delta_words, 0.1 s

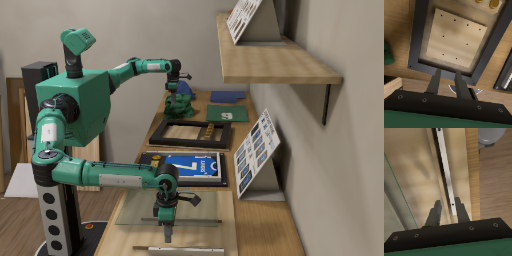R -80 757 995, -1 100 1, -5 1 -100, 30. L -108 630 2034, 0 100 -1, -5 -1 -100, 30. Base. Camera 831, 0 36 93, 100 1 0

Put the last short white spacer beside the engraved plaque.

R right 3 down 7 near 9 tipaway 0 L right 0 B500500500
